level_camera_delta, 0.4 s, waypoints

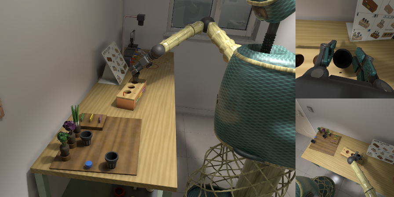R -46 551 1457, -62 72 32, 46 0 89, 57. Base. Camera 735, 4 47 88, 100 -8 0

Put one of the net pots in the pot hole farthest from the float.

R500508502500501500499 B500500500
